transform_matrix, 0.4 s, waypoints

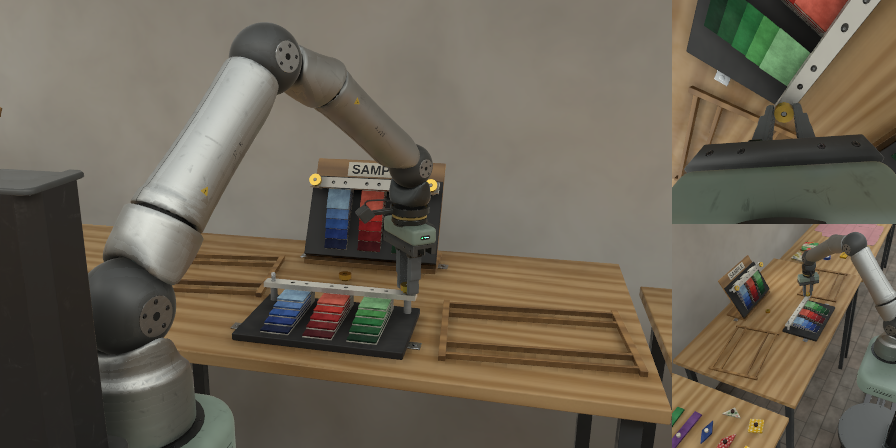R 549 -255 70, 0 0 -100, 77 64 0, 26. Base. Camera -618 -448 533, 92 26 -28, 27 -96 -1
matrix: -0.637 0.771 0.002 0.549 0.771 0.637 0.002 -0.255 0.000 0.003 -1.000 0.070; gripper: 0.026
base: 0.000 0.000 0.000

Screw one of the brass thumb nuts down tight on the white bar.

matrix: 0.261 0.965 0.004 0.549 0.965 -0.261 0.000 -0.255 0.001 0.004 -1.000 0.071; gripper: 0.018
